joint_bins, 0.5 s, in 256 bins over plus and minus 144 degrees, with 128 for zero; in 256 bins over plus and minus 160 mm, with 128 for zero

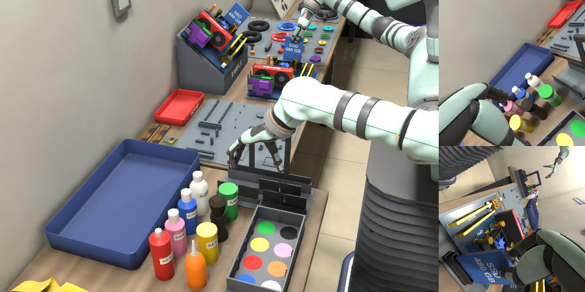R joints 41 71 9 62 143 -119 -62, 540 -515 121, 43 3 -90, 4 100 6, 2, tips 14 30 104, 20 44 106, 4 46 105. L joints 70 129 -46 123 -90 66 -173, 424 406 234, -6 0 -100, -100 -1 6, 81, tips 13 10 103, 18 -89 104, 3 -90 105. Torso joints 158. Base. Camera 216 1151 841, 30 -76 -58, -94 -34 -4

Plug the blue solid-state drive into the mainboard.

128 128 128 129 128 128 128 0 128 128 128 128 129 129 128 129 128 128 128 128 128 128 128 128 255 128 128 128 128 128 128 128 128 128 128 128 128 128
